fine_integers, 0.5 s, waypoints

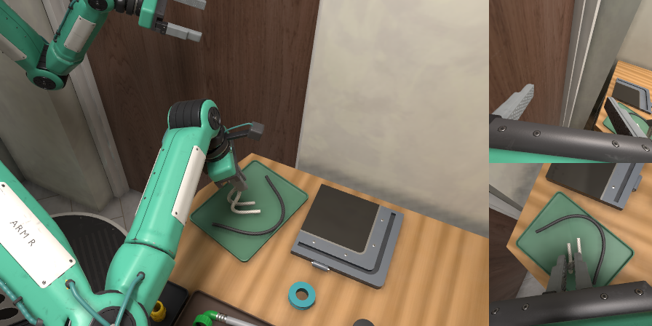R 528 -307 102, 38 -10 -92, -27 -96 -1, 13. L 569 15 289, 85 -40 -33, -44 -90 -4, 110. Camera 295 -827 840, 27 58 -76, 91 -41 1
52849,-30687,10249,30029,-4228,6178,1258,56866,1524,28908,23222,-5692,16643,11000

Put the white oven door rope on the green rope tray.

49987,-29383,4113,30055,-4177,6158,882,56890,1548,28890,23208,-5683,16659,11000
